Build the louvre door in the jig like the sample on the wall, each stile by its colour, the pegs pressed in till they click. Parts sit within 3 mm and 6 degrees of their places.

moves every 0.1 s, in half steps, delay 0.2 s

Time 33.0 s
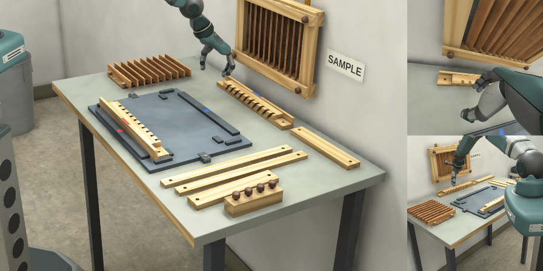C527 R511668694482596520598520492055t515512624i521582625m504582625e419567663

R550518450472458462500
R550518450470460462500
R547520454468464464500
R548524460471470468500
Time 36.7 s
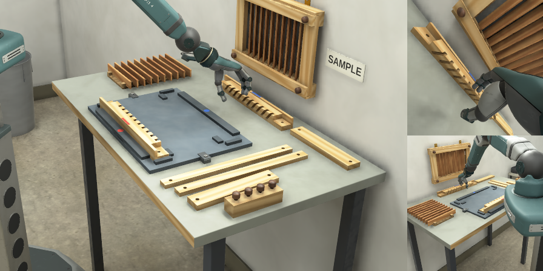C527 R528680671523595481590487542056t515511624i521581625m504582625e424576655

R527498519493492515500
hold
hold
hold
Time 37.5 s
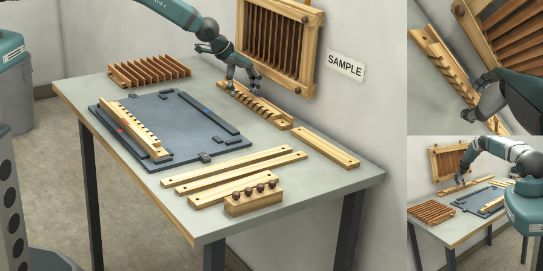C527 R534679675516596476587498549056t515511624i521582625m504582625e426586657

R501506496489486461500
R504510501489486461500
R507514505486486463500
R513516508488488463500
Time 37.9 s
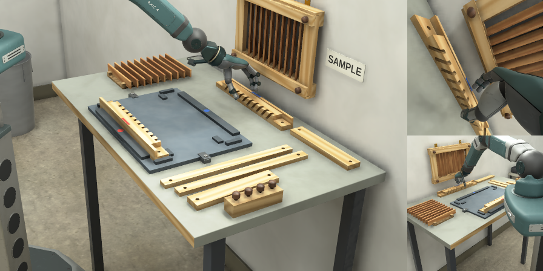C527 R536679674543586473578479559056t515511624i521582625m504582625e425582657

R519516508490490468500
R523512510492494476500
R520510512495496485500
R515510509
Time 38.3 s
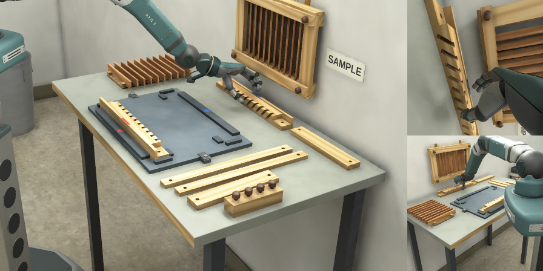C527 R540682675563572470568468566056t515511624i521582625m504582625e426590658

R507512505
R502514502500500500500
R498514502
R490510498
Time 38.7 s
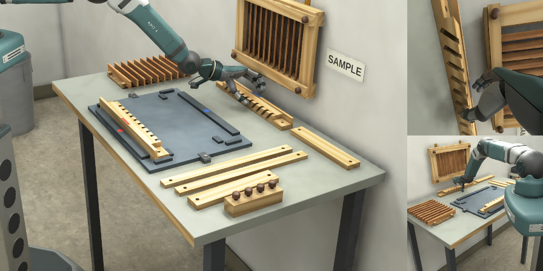C527 R542684677565570470567467567056t515511624i521582625m504582625e427594659

R483506493
R476500486501502504500
R473498483504504511500
R471494482508508522500
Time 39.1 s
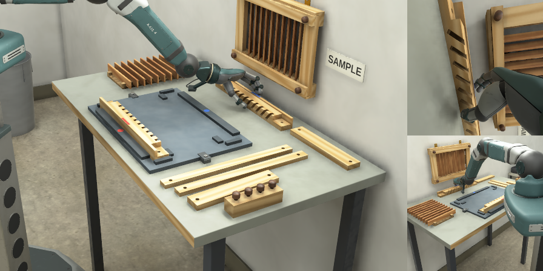C527 R540686676565570470567467567057t515511624i521584625m504582625e427594659

R470492484511510530500i500498500
R480490488512512535500
R491490494512512537500i500497500
R504492503512512537500
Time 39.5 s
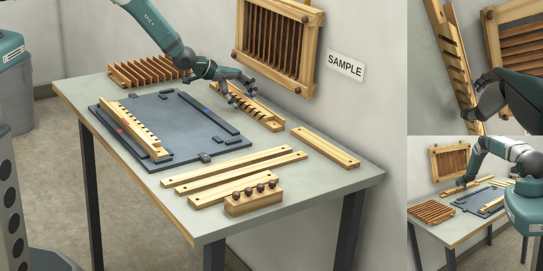C527 R533685672548583472576476560056t515511624i521583625m504582625e426584657

R509494508512514537500
R512496512510514536500
R510496512508512532500i500501500
R506496509504508521500
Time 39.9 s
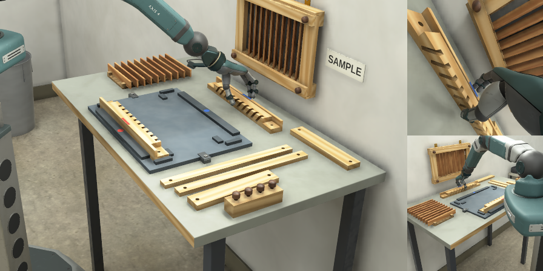C527 R533684673526593475585490552055t515511624i521581625m504582625e426585657

R501498504
hold
hold
hold
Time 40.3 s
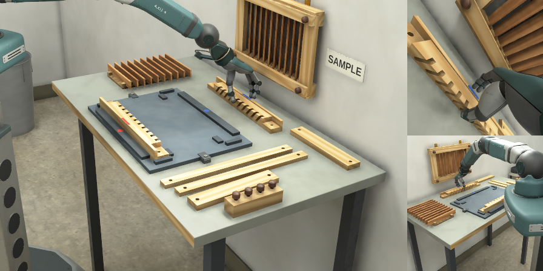C527 R534684675513596477588500548056t515511624i521582625m504582625e427591657

R498508502502502500500
R496514501t500505500i500495500m500495500
R496514501
Rt500505500i500495500
Rt500504500i500495500m500496500
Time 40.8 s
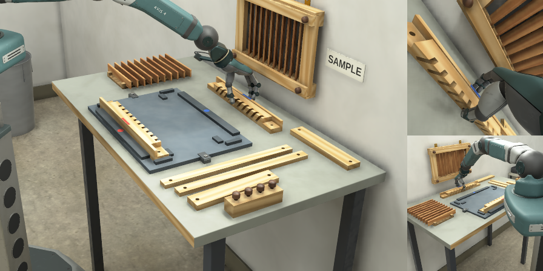C527 R533686675513597477588500547051t515513624i521580625m504580625e427592657

Rt500504500i500495500m500496500
Rt500504500i500495500m500496500
Rt500504500i500501500m500496500
Rt500499500m500496500
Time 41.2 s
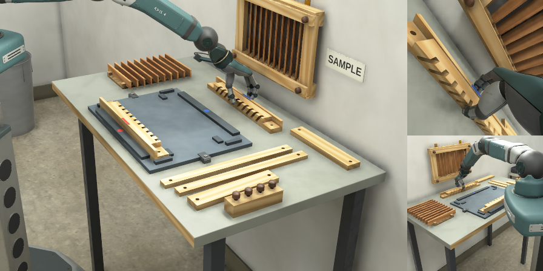C527 R533686675513597477588500547041t515518624i521574625m504575625e427592658

Rt500503499i500497499m499500500
Rt500511498i500491499m500498499
Rt501520496i500487498m500496499
Rt502522495i500487497m500494498
Ri500486497m500493498
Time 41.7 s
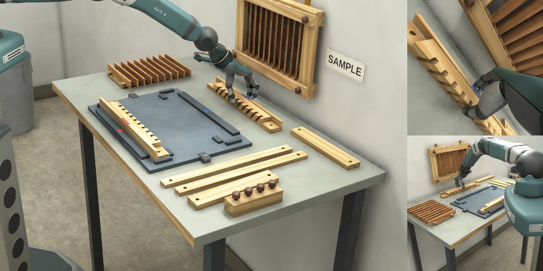C527 R533686675513597477588500547038t515519624i521572625m504573625e427592658

hold
Ri499486497
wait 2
R485464493500502502500
R464430483499502504500
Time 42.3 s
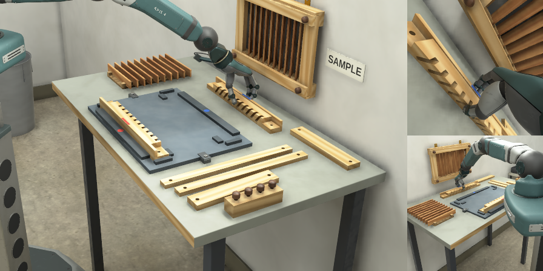C527 R533686675513597477588499547037t515520624i521572625m504572625e427592658

R434422470497500506500
R408444459496500511500
R398458457496500513500
R402464458496500513500
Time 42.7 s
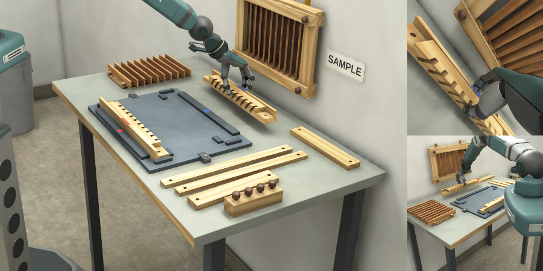C527 R527676672511597477588501547037t516521624i521572625m504572625e424576656

R421472467496500511500
R445480476
R474490487499500506500
R491496492
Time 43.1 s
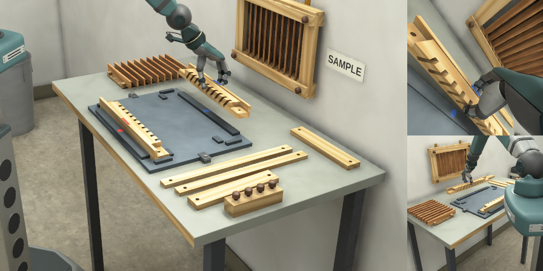C527 R507669664503596474588509546037t516521624i521572625m504572625e416557653

R498498498500500502500
hold
R500498500
hold
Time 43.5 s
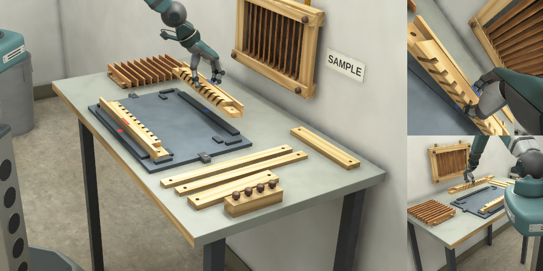C527 R504668662501596473588512546037t516521624i521572625m504572625e414554652

hold
R500498502
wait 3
B496500501
B483500505
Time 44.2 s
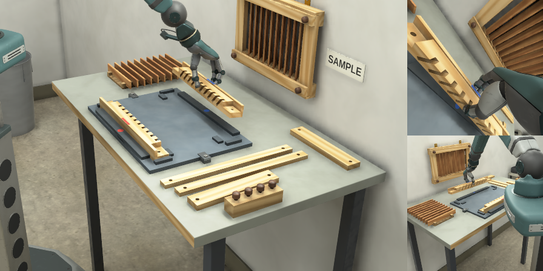C527 R504668663501596473588512546037t516521624i521572625m504572625e414555652

B467500513
Rt500521495 B455499525
B454498530
B462498526
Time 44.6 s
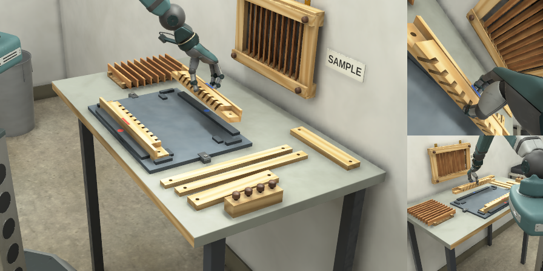C527 R502668653501596473588512546037t516521624i521572625m504572625e413555645

B479498518
hold
hold
hold
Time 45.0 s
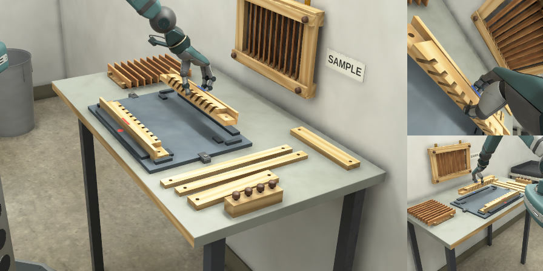C527 R497667649502596474586512550037t514521624i521572625m504573625e408555635

hold
hold
hold
hold
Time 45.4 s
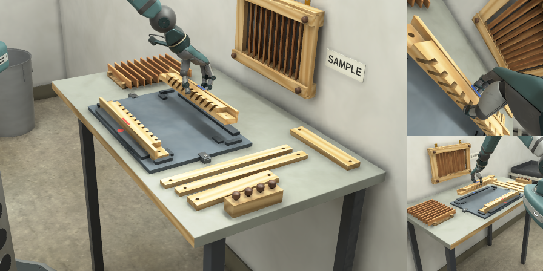C527 R497668650502596473586512550037t514521624i521572625m504573625e407555636

hold
Rt502521495
hold
R500504502 B500500500
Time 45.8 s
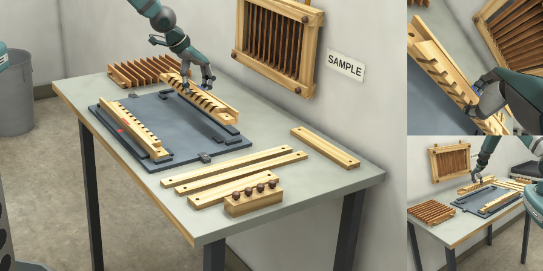C527 R497668650502596473586512550037t514521624i521572625m504573625e407555635

R503522507
R504538511502502500500
R504538511
R505526507
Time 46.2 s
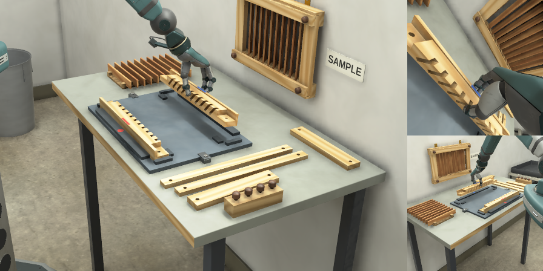C527 R497671651502596474586512550037t515521624i521572625m504573625e408556636

R502512502500500498500
hold
hold
hold
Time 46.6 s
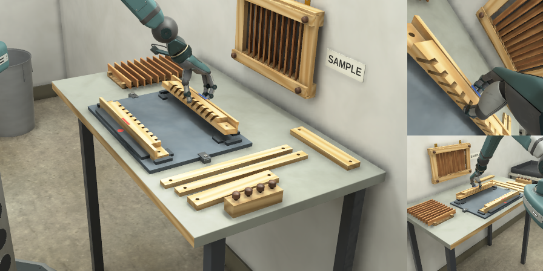C527 R498676652502597474586511550037t515521624i521572625m504573625e411560637

hold
hold
R498498502
hold
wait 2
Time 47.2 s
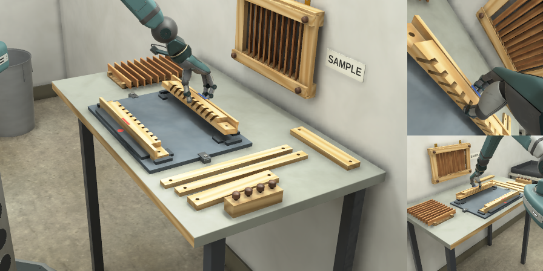C527 R498676652503597475586511550037t515521624i521572625m504573625e411560637

hold
Rt503521495i499485496
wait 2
R500506500
R500514500
R502520500
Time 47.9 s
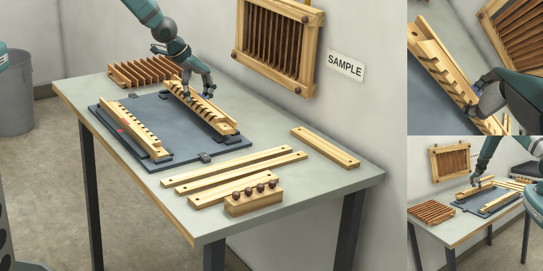C527 R498676652503597474586511550037t516520624i520572625m504572625e411560637

R502516500
R500510502
R497502504
R497498506500500500500
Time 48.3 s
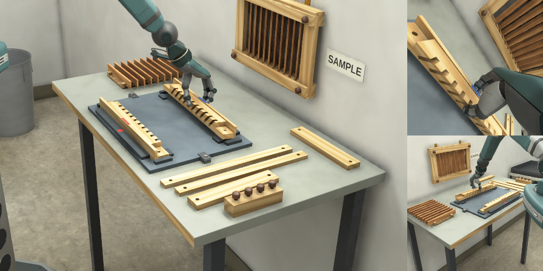C527 R498679652502597474586511550037t516520624i520572625m504572625e412562637

R497498506t501521495
R499506504
R500510500
R504508501
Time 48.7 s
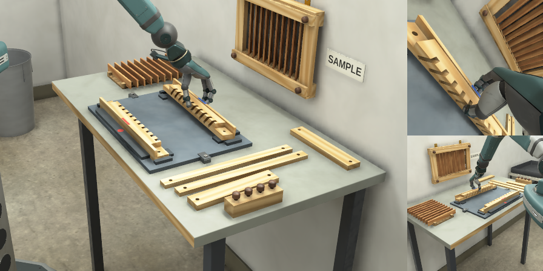C527 R498680653502597475586511550037t516520624i520572625m504572625e412563637

R506504501
R508504503
R506504503
R500504500501500492500
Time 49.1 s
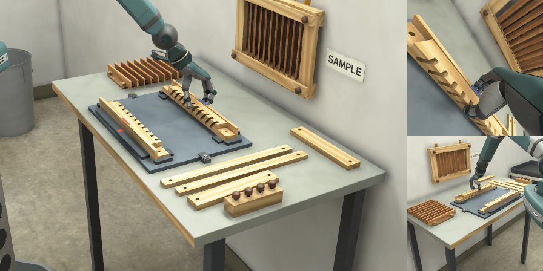C527 R498681653502597475586511550036t515520624i520571625m504572625e413564638

R496510499503500482500
R496510497503500482500t501523495i500489497m500497499
R498510498502500488500
R500512498501500492500
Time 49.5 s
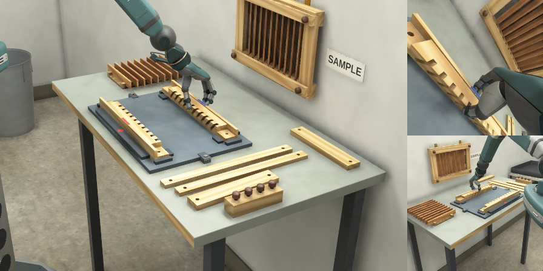C527 R498681653507597476586506550036t515518624i520569625m504570624e412564637

R500510498501500492500
hold
hold
hold
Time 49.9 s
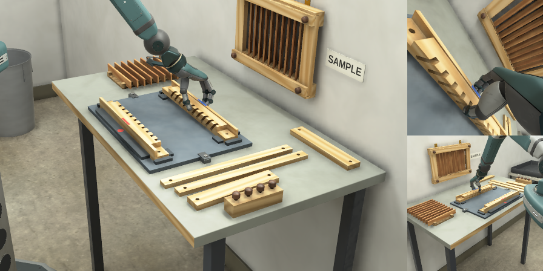C527 R498682653514596477587500550037t515519624i520570625m504571624e412563637

R502498498499500504500
R502480498499500508500
R502468498498500512500
R500466498498500512500
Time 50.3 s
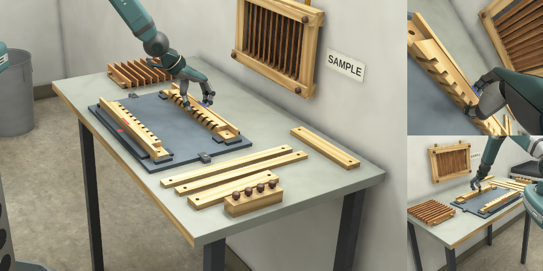C527 R498683653513596476587500550037t515519624i520571625m504572624e412563637

R502468498498500512500
R500470498498500512500
R500480498
hold
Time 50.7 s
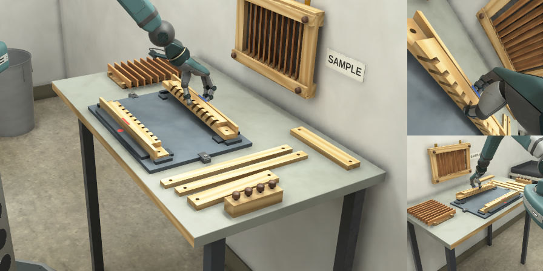C527 R498677652506597475586508550037t515520624i520571625m504572624e411560637

hold
hold
hold
hold
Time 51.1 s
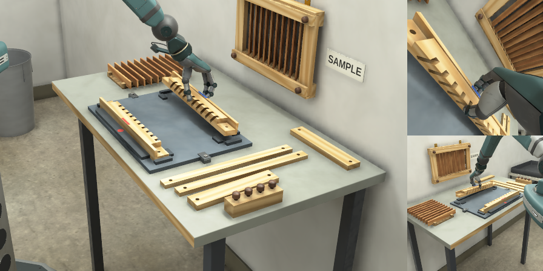C527 R498674652502597474586511550037t515520624i520571625m504572624e410559637

R497506504499498504500
R497514508
R497524508499498504500
R497528504
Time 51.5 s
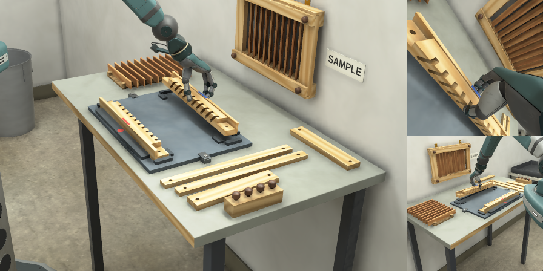C527 R498675652502597474586512550037t515520624i520571625m504572624e410560637

R500518498
R501506496
R503498494
R503500494
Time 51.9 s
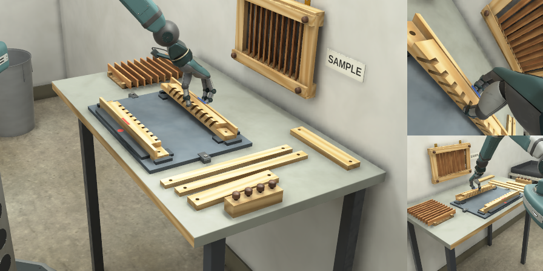C527 R498680653500596474585514551037t515520624i520571625m504572624e412563637

R503504496500500500500
R500510500
R502508500
R506504503
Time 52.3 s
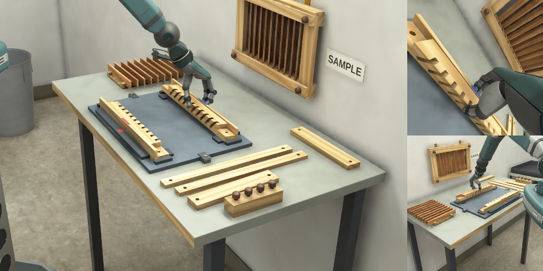C527 R498680652500596473585514551037t515520624i520571625m504572624e412564637

R508498503
R506500503500500498500
R500502502502500490500
R496506499505502483500
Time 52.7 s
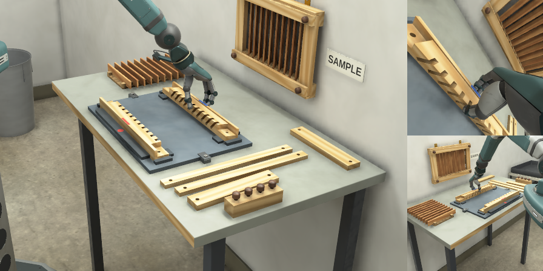C527 R499681653500596473585514551037t515520624i520571625m504572624e413565637

R496506499505502485500
R498504500502500488500
R498502500501500492500
R498500498501500494500
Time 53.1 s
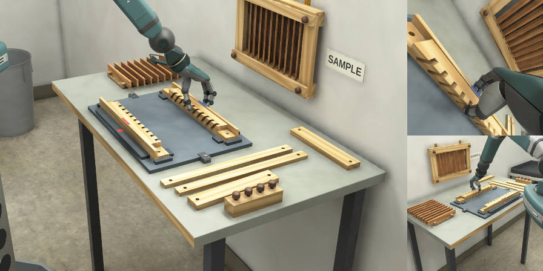C527 R498682653509597476586505550037t515520624i520571625m504572624e412564637

R500500498501500496500
hold
hold
R502502500t501516497i500490498
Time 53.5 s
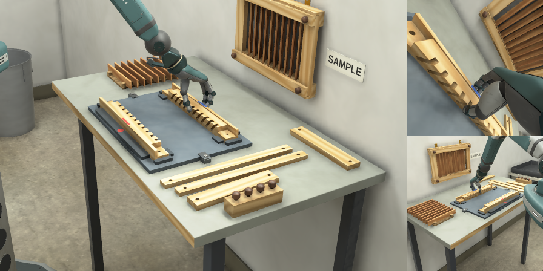C527 R498683653512596476586502551037t515520624i520571625m504572624e412564637

Rt500506500i500497500m500498500
Rt500499500i500501500m500501500
Rt500497500i500503500m500504500
Rt500496500i500505500m500506500
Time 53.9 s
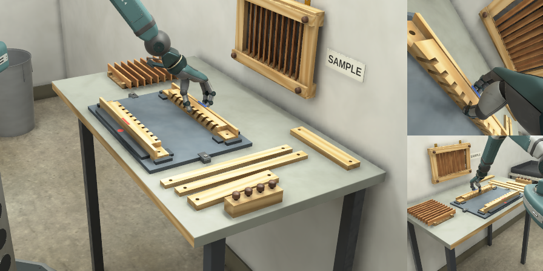C527 R498683653513596476586501551038t515518625i520571625m504572625e412564637

Rt500495499i500508500m500507500
hold
Rt500499500i501504500m500503501
hold
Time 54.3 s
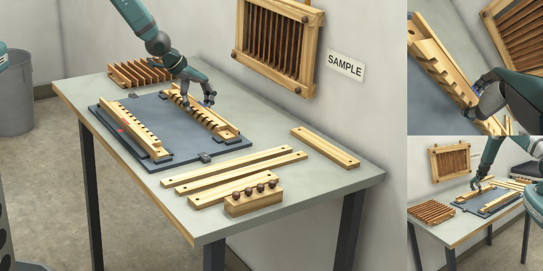C527 R498683653512596476586501551048t515514625i520576625m504578625e412564637

hold
R500456500
R498418510502500500500t500507500i500494500m500494500
R489420551506500501500t500513500i500488500m500488500
